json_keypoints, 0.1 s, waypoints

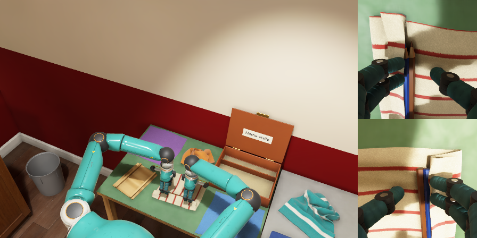R 509 -73 36, 0 0 -100, -100 -7 0, 31, tips 0 -25 145, 12 23 147, -12 23 147. L 501 46 39, 0 0 -100, 100 7 0, 30, tips 0 24 145, 12 -23 146, -12 -23 147. Base. Camera -341 -406 1336, 68 32 -66, 43 -90 0
{"right": {"points": [509.3, -73.2, 155.9, 534.6, -71.3, 35.9, 484.1, -74.7, 35.9], "thumb": [0.0, -24.7, 145.3], "index": [11.5, 23.0, 146.6], "middle": [-11.5, 22.9, 146.5]}, "left": {"points": [500.5, 46.5, 158.8, 526.0, 47.7, 38.9, 476.1, 44.3, 38.7], "thumb": [0.0, 24.2, 145.4], "index": [11.5, -23.0, 146.4], "middle": [-11.5, -23.0, 146.7]}, "base": [0.0, 0.0, 0.000]}

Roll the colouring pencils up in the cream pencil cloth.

{"right": {"points": [514.2, -73.1, 156.9, 539.7, -71.2, 37.0, 489.0, -74.6, 36.9], "thumb": [0.0, -24.7, 145.4], "index": [11.5, 23.7, 146.6], "middle": [-11.5, 23.9, 146.6]}, "left": {"points": [503.8, 46.2, 159.8, 530.6, 47.1, 40.1, 480.0, 43.9, 39.5], "thumb": [0.0, 24.2, 145.3], "index": [11.5, -23.4, 146.4], "middle": [-11.5, -23.4, 146.7]}}
